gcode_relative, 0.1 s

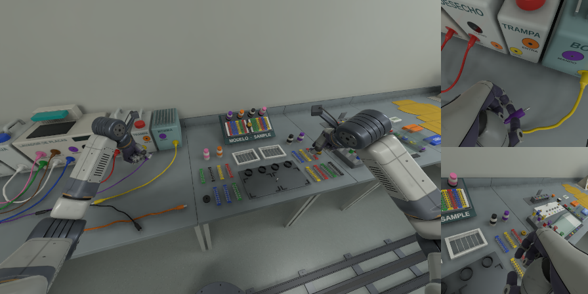R 532 -342 196, 19 21 -96, 74 -67 0, 13, tips 17 28 106, 17 66 108, 6 44 74, -10 40 66, -22 39 60. L 581 319 86, -1 -58 -81, -41 -74 54, 0, tips 19 -38 105, 18 -58 107, 7 -45 63, -10 -43 56, -22 -42 51. Base. Head 0 43. Camera 133 0 580, 73 0 -68, 0 -100 0

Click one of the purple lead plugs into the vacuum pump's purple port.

T2 G91 G1 X4.3 Y-5.0 Z1.5 A-2.1 B1.0 C3.2 S0.0
